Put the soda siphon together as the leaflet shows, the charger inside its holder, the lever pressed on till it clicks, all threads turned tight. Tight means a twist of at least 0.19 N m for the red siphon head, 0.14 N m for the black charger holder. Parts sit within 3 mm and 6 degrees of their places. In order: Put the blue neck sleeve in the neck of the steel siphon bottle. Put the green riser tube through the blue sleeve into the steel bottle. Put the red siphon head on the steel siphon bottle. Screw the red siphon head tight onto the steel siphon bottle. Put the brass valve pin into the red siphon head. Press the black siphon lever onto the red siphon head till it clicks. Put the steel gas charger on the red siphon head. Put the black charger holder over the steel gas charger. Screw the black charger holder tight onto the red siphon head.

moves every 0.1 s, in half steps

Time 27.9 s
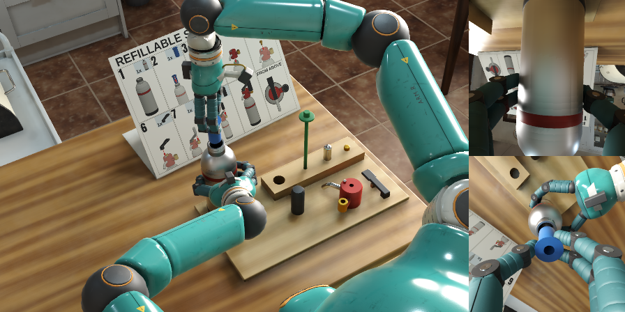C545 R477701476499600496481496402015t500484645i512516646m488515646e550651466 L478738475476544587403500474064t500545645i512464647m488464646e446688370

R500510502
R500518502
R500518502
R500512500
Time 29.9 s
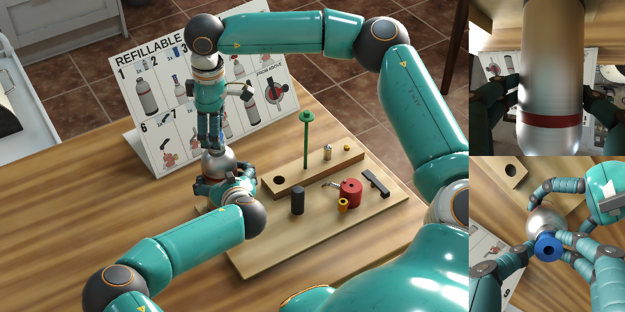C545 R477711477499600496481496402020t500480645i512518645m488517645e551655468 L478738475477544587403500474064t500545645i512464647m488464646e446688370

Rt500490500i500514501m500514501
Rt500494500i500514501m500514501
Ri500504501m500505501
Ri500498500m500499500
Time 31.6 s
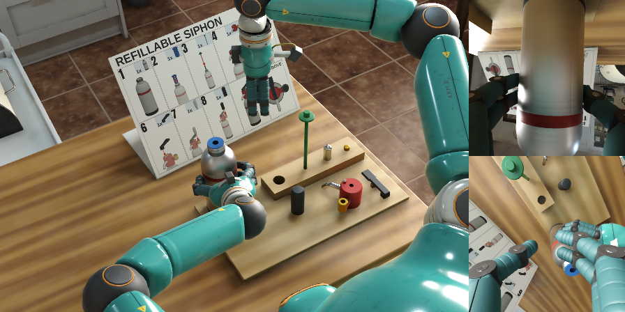C545 R502700489500600498498498400022t500481645i512519646m488519646e573652469 L478738475477544587403500474064t500545645i512464647m488464646e447688370

R596500547500480500500t500499501i500500501m500500501
R587504543500482500500
R569518534502484500500
R547530522502486500500t500499500
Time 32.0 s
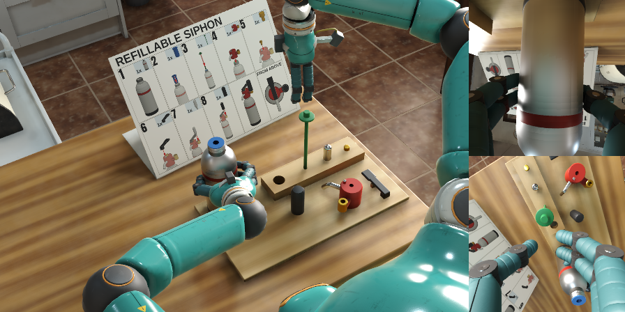C545 R521702498500600499512499401022t500480646i512519647m488519647e589654468 L478738475477544587403500474064t500545645i512464647m488464646e447688370

R523536512
R507536505
R500522500
hold
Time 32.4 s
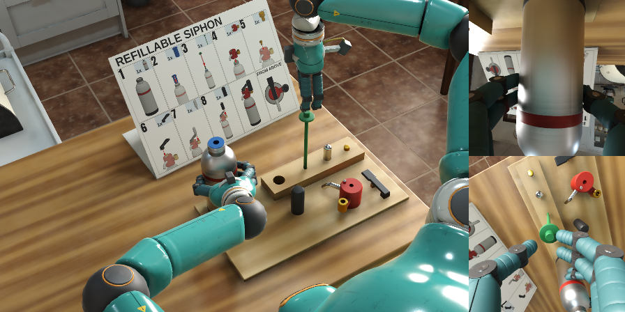C545 R524708499500600500515500401022t500480645i512519647m488519647e592656468 L478738475477544587403500474064t500545645i512464647m488464646e447688370

hold
hold
hold
R500510498
R500520498
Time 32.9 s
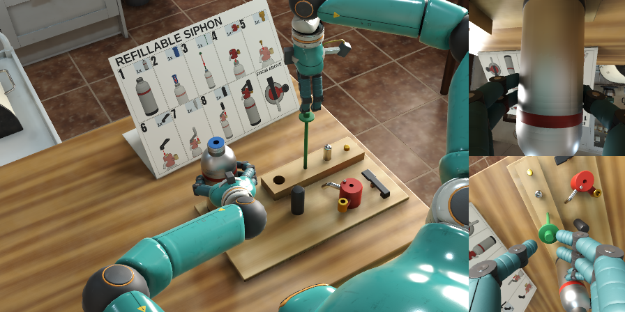C545 R524710499500600500515500401022t500480645i512519647m488519647e592656468 L478738475477544587403500474064t500545645i512464647m488464646e447688370

R500528498
R500528500
R500522500
R500514500
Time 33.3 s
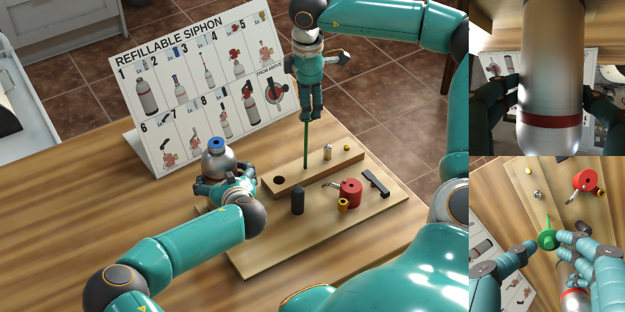C545 R524715499500600500515500401022t500480645i512519647m488519647e592658469 L478738475477544587403500474064t500545645i512464647m488464646e447688370

R500508500
hold
hold
Rt500504500i500495500m500495500
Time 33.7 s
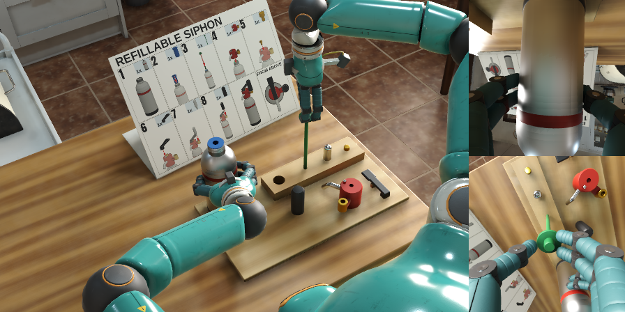C545 R524716499500600500515500401022t500480645i512519647m488519647e592658469 L478738475477544587403500474064t500545645i512464647m488464646e447688370

Rt500505500i500494500m500494500
Ri500494500m500494500
Rt500505500i500494499m500494499
Rt500501500i500498499m500498499
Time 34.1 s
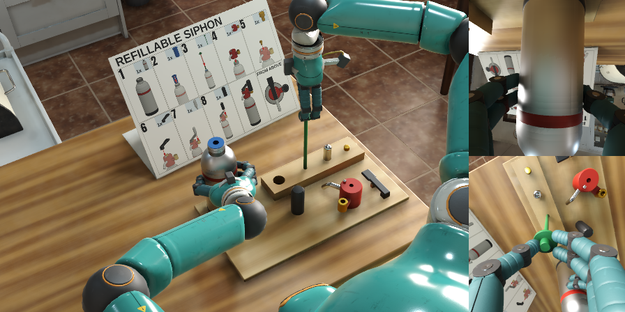C545 R524715499500600500515500401013t500484646i512514647m488514647e592658469 L478738475477544587403500474064t500545645i512464647m488464646e447688370

Rt500504498i500496498m500496498
Rt500507497i500494498m500494498
hold
hold
R500494500
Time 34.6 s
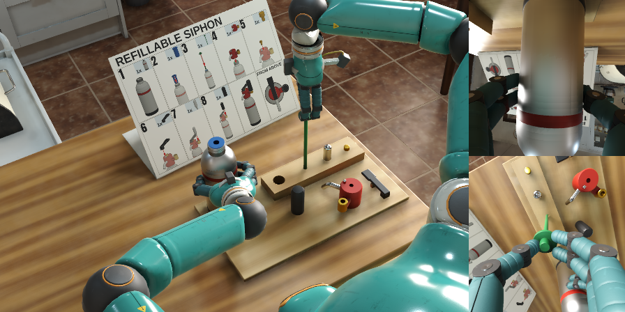C545 R524715499500600500515500401013t500483646i512514647m488514647e592658469 L478738475477544587403500474064t500545645i512464647m488464646e447688370

R500486500i500495498m500495498
R500472500
R500464500
R500466500e497484496
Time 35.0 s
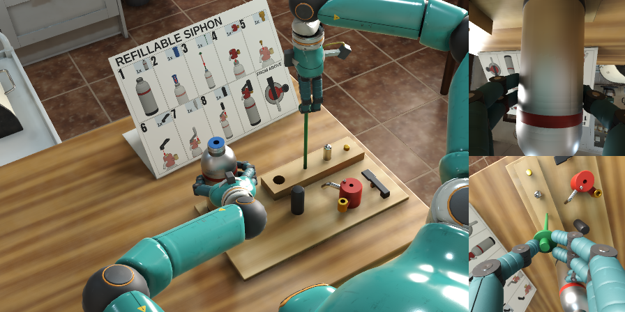C545 R524709499500600500515500401013t500484646i512514647m488514647e592657469 L478738475477544587403500474064t500545645i512464647m488464646e447688370

R500472500
R500484500
Rt500503499i500497499m500497499
Rt500499502i500500501m500500501
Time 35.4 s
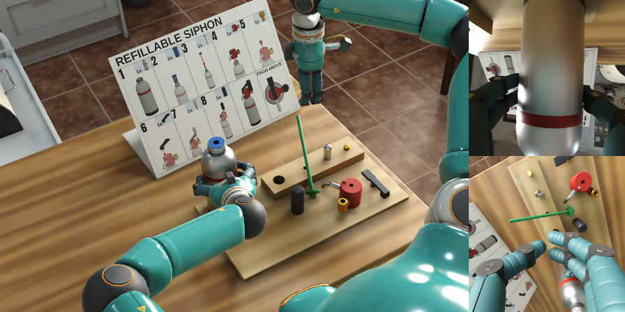C545 R524706499500600500515500401001t500491643i512508645m488508645e591655468 L478738475477544587403500474064t500545645i512464647m488464646e447688370

Rt500500502i500498501m500498501
Rt500501502
Rt500503501i500497501m500497501
Rt500504500i500496500m500496500
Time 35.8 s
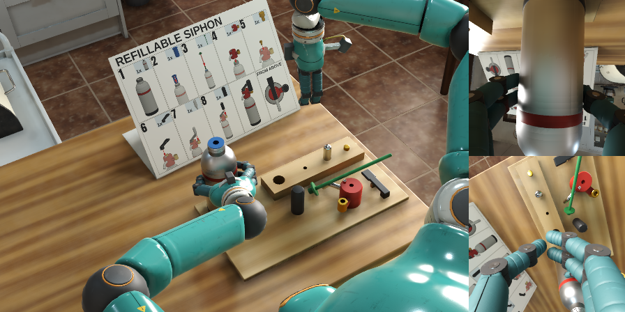C545 R524707499500600500515500401000t500492646i512507647m488507647e591655468 L478738475477544587403500474064t500545645i512464647m488464646e447688370

Rt500502500i500499500m500499500
Rt500505498i500496499m500496499
Rt500506497i500495498m500495498
hold
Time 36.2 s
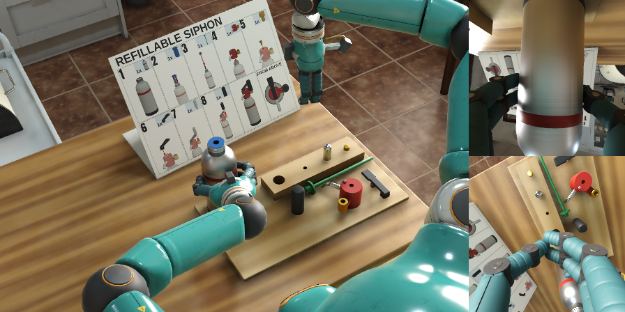C545 R524707499500600500515500401000t500495644i512504646m488504646e591655468 L478738475476544587403500474064t500545645i512464647m488464646e447688370

Rt500502500i500499500m500499500
Rt500501500i500499500
hold
Rt500502499i500498499m500498499
R500500498500498500500
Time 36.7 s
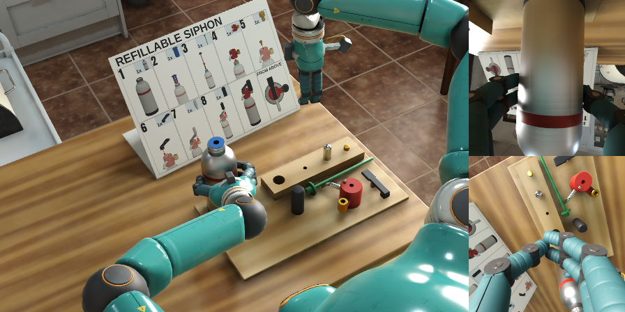C545 R524707499500600500515500401000t500495645i512504646m488504646e591655468 L478738475476544587403500474064t500545645i512464647m488464646e447688370

R499504494500486500500t500500499i500501500m500501500
R500508490498468502500t500492500i500508500m500508500
R501526484495442505500t500486500i500514500m500514500
R500546476493418505500t500486501i500514500m500514500
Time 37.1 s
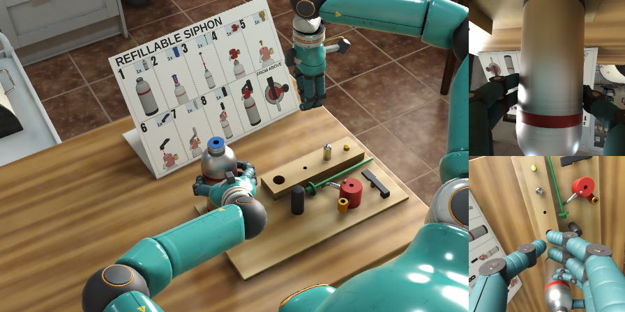C545 R524709497499600498539499408005t500488645i512510646m488510646e593656468 L478738475477544587403500474064t500545645i512464647m488464646e447688370

R498562470491404506500
R498568468491400504500
R498572468490398502500e493518507
R496572468490398502500e483516509
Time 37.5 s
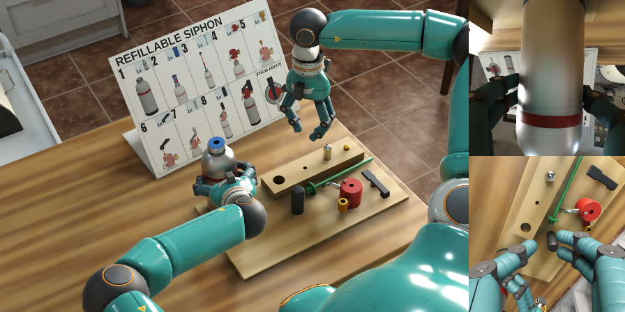C545 R524724490500600491590496458023t500479646i512520646m488520646e593660469 L478738475477544587403500474064t500545645i512464647m488464646e447688370

R497574472490398500500e477518510
R498576478489398498500
R497574486491406496500
R499574492493420495500
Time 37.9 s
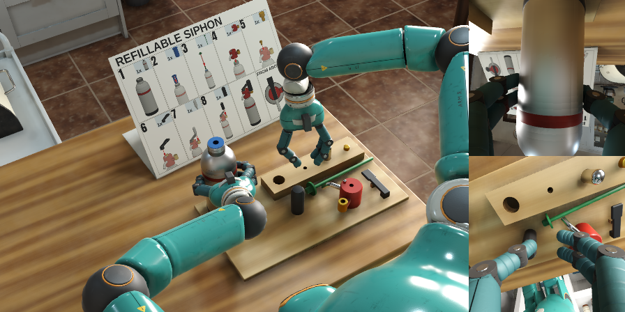C545 R523740485511599488595493530024t500479646i512520646m488520646e587666472 L478738475476544587403500474064t500545645i512464647m488464646e447688370

R499560496496446499500
R500544498498474500500
R500526500500490500500
hold
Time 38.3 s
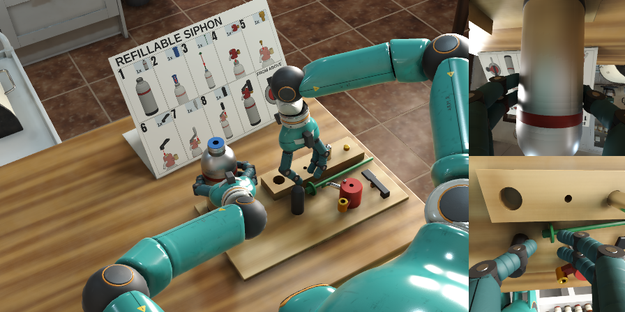C545 R523750485515598489584493554024t500479646i512520646m488520646e583670474 L478738475476544587403500474064t500545645i512464647m488464646e447688370

hold
hold
R504508499498502500500
R506518499496504499500
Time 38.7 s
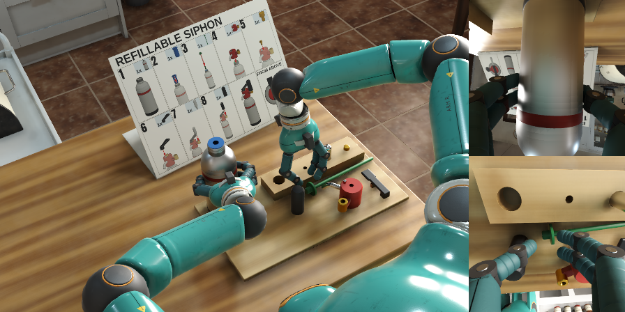C545 R524752485515598488584494553024t500479646i512520646m488520646e583670474 L478738475477544587403500474064t500545645i512464647m488464646e447688370

R506524499
R504524497
R506524497
R505522495
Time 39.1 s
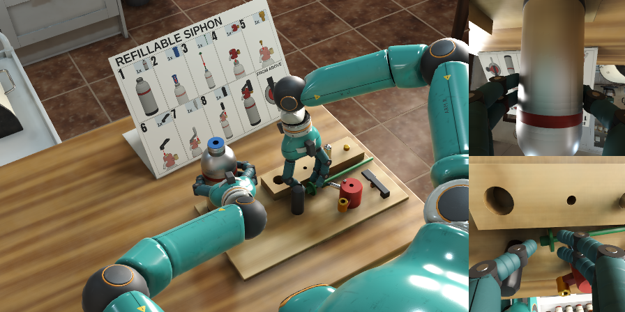C545 R525757484515598487585494553024t500479646i512520646m488520646e583672474 L478738475477544587403500474064t500545645i512464647m488464646e447688370

R504518497
R502514498
hold
R500502500
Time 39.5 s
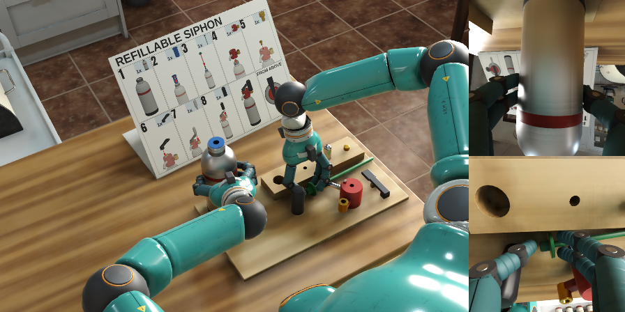C545 R525759484515598487585494553024t500479646i512520646m488520646e583674474 L478738475477544587403500474064t500545645i512464647m488464646e447688370

Rt500505500i500497500m500497500
Ri500496500m500496500
Rt500505500i500496500m500496500
Rt500505500i500496500m500496500
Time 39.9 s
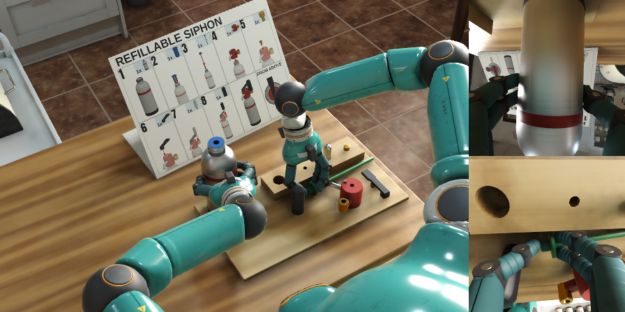C545 R525759484515598487585494553015t500484646i512516646m488517646e583674474 L478738475477544587403500474064t500545645i512464647m488464646e447688370

Rt500505500i500496500m500496500
Rt500500499i500496500m500501500
Rt500503498i500499499m500498499
Rt500508497i500496498m500495498
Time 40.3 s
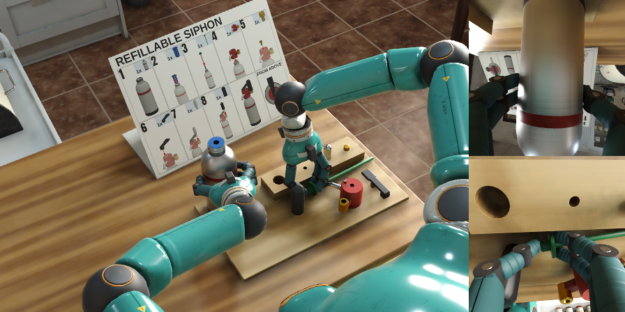C545 R525759484515598487585494553014t500485645i512515646m488516646e583674474 L478738475477544587403500474064t500545645i512464647m488464646e447688370

Rt500512495i500494497m500492497
Ri500493497m500491497
Rt500510496i500492497
hold
hold
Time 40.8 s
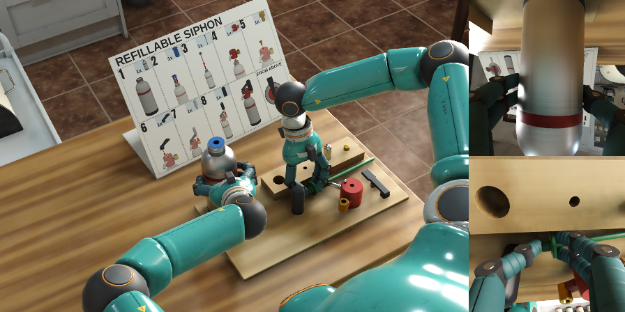C545 R525759484515598487585494553012t500486645i512515646m488516646e583674474 L478738475477544587403500474064t500545645i512464647m488464646e447688370

R500494500
R500486500
R498480500
R498476502
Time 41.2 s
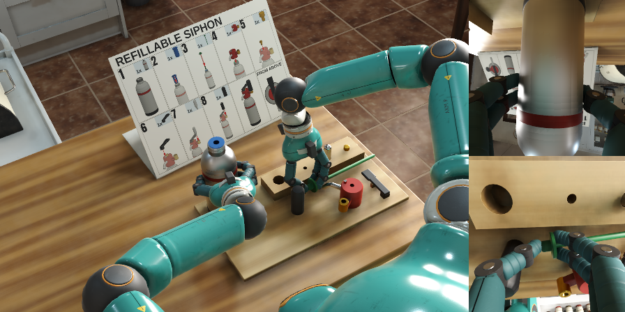C545 R525756484515598487585494553012t500486645i512515646m488516646e583673474 L478738475477544587403500474064t500545645i512464647m488464646e447688370

R498474502
R498474502e502484498
R498482500
hold
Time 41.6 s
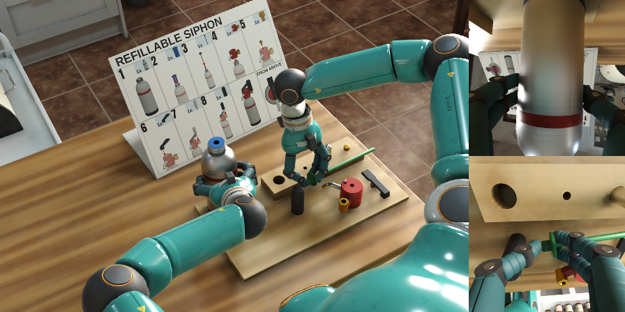C545 R525752484515598487585494553012t500486645i512515646m488516646e584670473 L478738475477544587403500474064t500545645i512464647m488464646e447688370

hold
hold
R500486502
R498468502
R490454512502500502500
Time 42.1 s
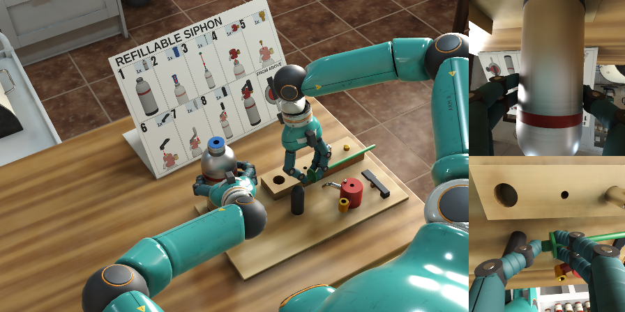C545 R525748484515598487585494553012t500486645i512515646m488516646e584669473 L478738475477544587403500474064t500545645i512464647m488464646e447688370

R480452526503502504500
R462460548505504503500
R447474567507504505500
R437492577509506504500
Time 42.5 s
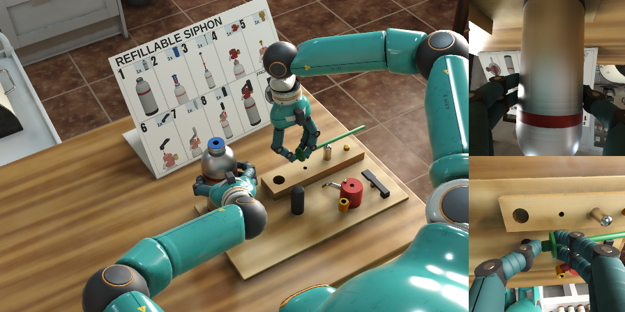C545 R517740494512599490586495550012t500486645i512515646m488516646e578668474 L478738475476544587403500474064t500545645i512464647m488464646e447688370

R435508579509506504500
R437526577509504506500e423524500
R444542571511504506500
R455556555511506506500
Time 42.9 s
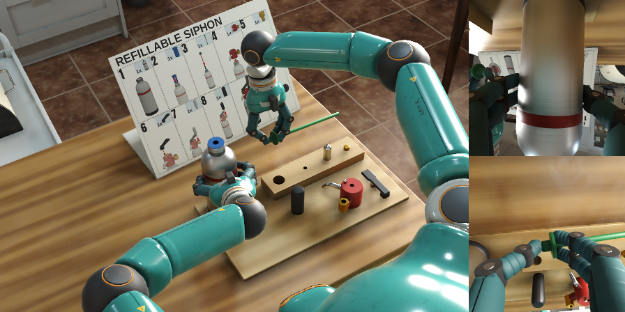C545 R504744511508600496588495547012t500486645i512515646m488516646e562674474 L478738475476544587403500474064t500545645i512464647m488464646e447688370

R468566538511506506500
R484566523509504504500
R494560509505502503500
R498546502
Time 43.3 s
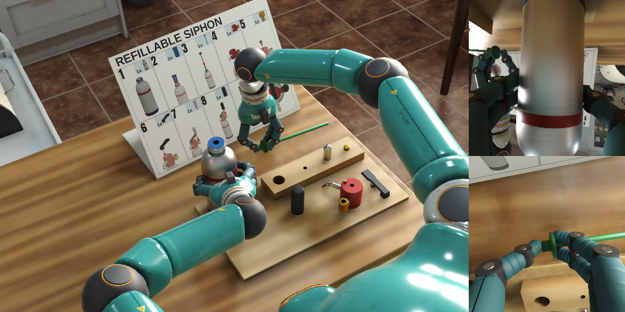C545 R500758517505600501590495543012t500486645i512515646m488516646e556682474 L478738475476544587403500474064t500545645i512464647m488464646e447688370

R500530500t500507497i500494498m500493498
R500514500t500502499i500498499m500498499
Rt500499500i500501500m500501500
Rt500498500i500502500m500502500
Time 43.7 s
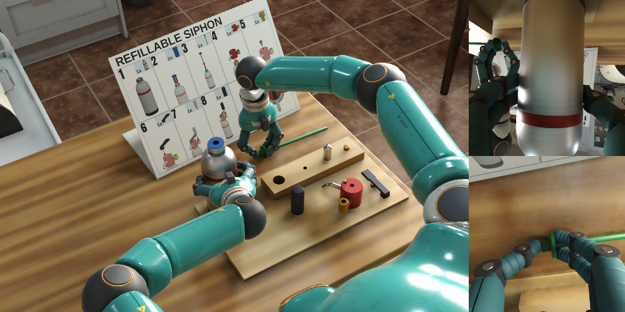C545 R500762517504600501590495543013t500485645i512515646m488516646e555684473 L478738475476544587403500474064t500545645i512464647m488464646e446688370

Ri500502500m500502500
hold
Rt500497500i500504500m500504500
R500500500t500495500i500505500m500505500
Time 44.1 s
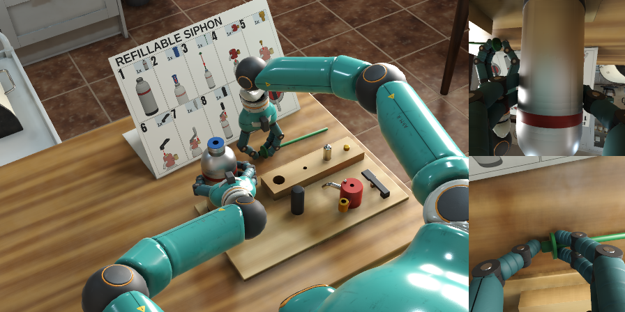C545 R500762517504600501590495543017t500483645i512517646m488518646e555684473 L478738475476544587403500474064t500545645i512464647m488464646e446688370

Rt500495500
hold
hold
R500494500t500499500
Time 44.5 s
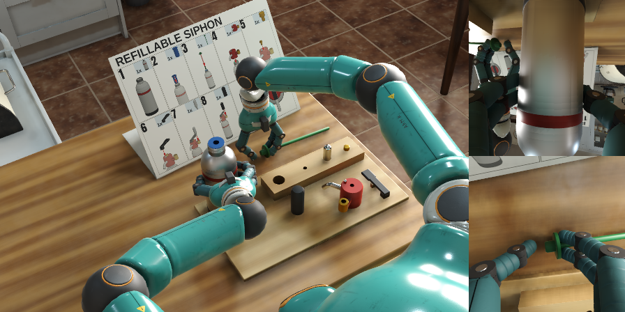C545 R500762517504600501590495543026t500479645i512521646m488522646e555684473 L478738475477544587403500474064t500545645i512464647m488464646e446688370

R500486500
R500482500
R500484500
R498484500
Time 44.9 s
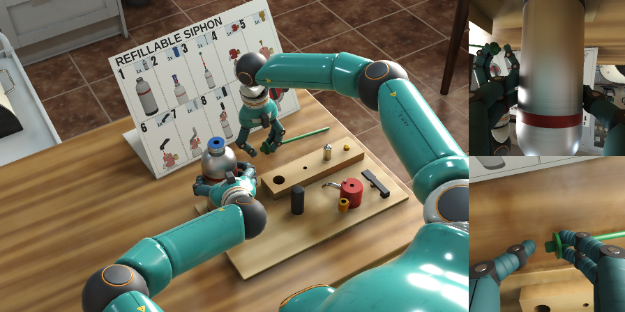C545 R500759517504600501590495543027t500478645i512521646m488522646e556682474 L478738475477544587403500474064t500545645i512464647m488464646e446688370

R498484500
R500484500
R502486500
R502486500500494500500
